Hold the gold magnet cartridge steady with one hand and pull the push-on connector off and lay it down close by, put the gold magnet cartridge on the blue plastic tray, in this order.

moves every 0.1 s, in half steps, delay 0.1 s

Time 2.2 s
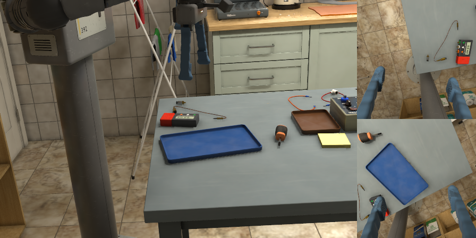C522 R504582532500600500464500407124e426533507 L501576655500600500464500407124e511530736

hold
R497506514500492500500 L497508497499504499500
R493516534500478500500 L493520493497512497500
R487530566500460500500 L486536485493520495500
R482542593500444500500 L481552479492530494500
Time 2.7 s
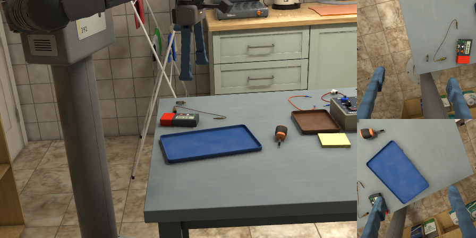C522 R503584535500600500470500405124e426533507 L500578654501600499461499408124e512531736

R478550612500432500500 L477564475490536492500
R476554619500426500460 L476570473489538491460
R475556623501424501460 L473570473488538492460
R475556623501424501460e546552526 L473572473488540492460
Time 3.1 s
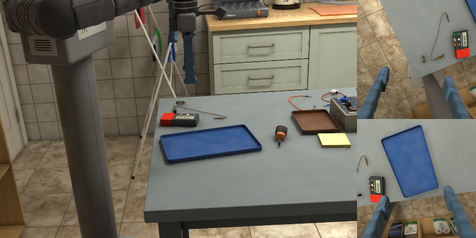C522 R500592553500600500507500400095e430538508 L497588650504600493444497417095e513536735

R473554625501424501460e551554532 L476572473488540492460
R475556623500424500460 L476572473488540492460
R475558623501424499476 L477572475488540490460
R476560622501424499500 L476572476488540490460
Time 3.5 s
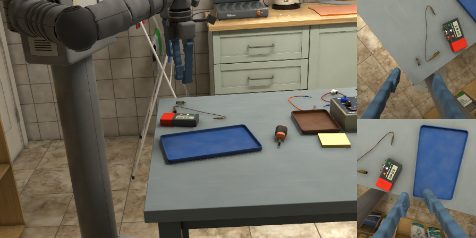C522 R496601573500600499548499412026e438547513 L493600646506599486426495433052e513543734

R475562621503424500500 L477572475486540491473
R475564621501424501500e558572563 L478572476488540492500
R475568618501424501500e554578570 L480572478488538492500
R475572615500426500500e550586576 L480574478489538491500
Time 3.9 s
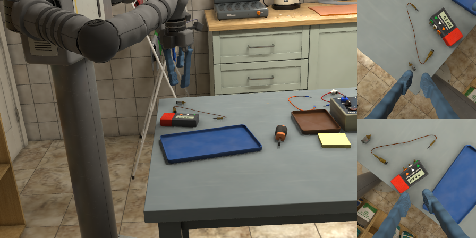C522 R492611593500600500581500441026e448556521 L489612642507597478413495451017e513550735

R478578609500426500500 L481574479488540492500
R478586604501424499500 L481576482488540492500e492524512
R482588590501430499500 L485570487488536492500e494508511
R484584571501438499500 L488562490489532491500e498494507
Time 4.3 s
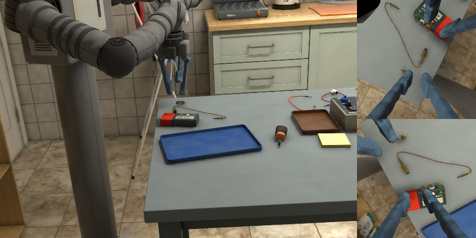C522 R488624611499600500598501480026e455571534 L486625639506595470404497472017e512557736

R489572550501450499500 L492550494492526494500e498492504
R493558531501462499500 L494538497493520495500e500494503
R496540517501476499500 L497524497e500496503
L499512499499506499500
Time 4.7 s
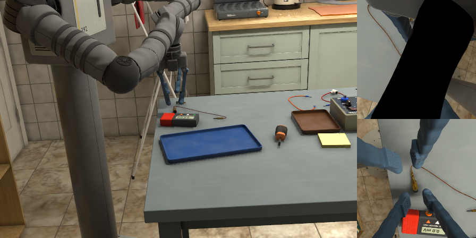C522 R487636619500600500600500508026e455585543 L485633637504594465401500487017e512557736

hold
L500502500
hold
hold
R497510500
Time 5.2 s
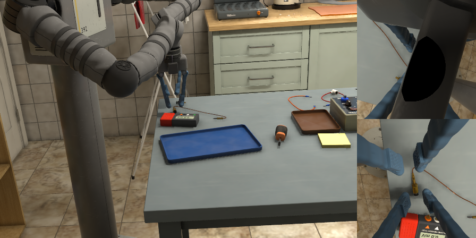C522 R487638620500600500599500512026e454588544 L484634637504593465401500488017e512556736

R497520500500502500500
R497530500
R500534500500504500500
R500528500
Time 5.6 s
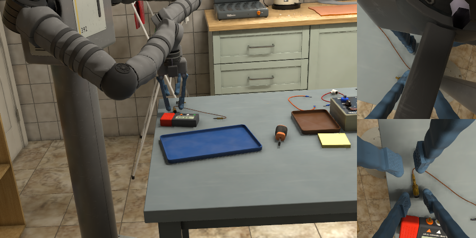C522 R486641620500600500599500511026e453589544 L484634637504593465401500488017e512556736

R500522500
R500512500
hold
hold
